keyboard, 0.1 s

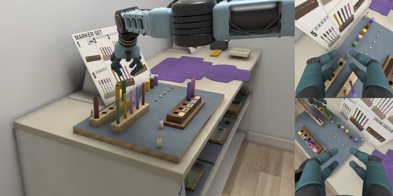R 187 209 1201, -51 84 -17, -32 0 95, 27, tips 19 -22 131, 19 22 131, -19 22 131, -19 -22 131. L -69 289 999, -8 84 54, 99 -1 16, 25, tips 19 21 131, 19 -21 131, -19 -21 131, -19 21 131. Base. Camera 456, 1 37 93, 100 -3 0

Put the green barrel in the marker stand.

L> f2
